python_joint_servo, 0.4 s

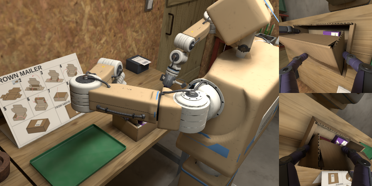R joints 104 23 -114 116 -48 -2 65, 354 -82 911, 8 34 -94, -44 86 28, 80, tips 0 -48 146, 0 48 147. L joints 88 31 -94 101 -56 7 72, 390 70 923, -1 -53 -85, -1 85 -53, 86, tips 0 50 146, 0 -52 146. Torso joints 507. Base. Camera -195 789 1603, 52 -67 -54, -76 -65 8
right.servo_j([1.814, 0.407, -1.986, 2.021, -0.842, -0.041, 1.142])
right.gripper.move(0.080)
right.move_thumb(0.000, -0.048, 0.146)
right.move_index(0.000, 0.048, 0.147)
left.servo_j([1.537, 0.533, -1.635, 1.769, -0.970, 0.124, 1.262])
left.gripper.move(0.086)
left.move_thumb(0.000, 0.050, 0.146)
left.move_index(0.000, -0.052, 0.146)
torso.move(0.507)
base.move(0.000, 0.000, 0.000)

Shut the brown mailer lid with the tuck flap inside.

right.servo_j([1.845, 0.253, -2.041, 2.035, -0.925, -0.142, 1.234])
right.move_thumb(0.000, -0.050, 0.146)
right.move_index(0.000, 0.049, 0.147)
left.servo_j([1.594, 0.411, -1.700, 1.733, -1.064, 0.097, 1.211])
left.gripper.move(0.069)
left.move_thumb(0.000, 0.046, 0.146)
left.move_index(0.000, -0.041, 0.147)
torso.move(0.508)
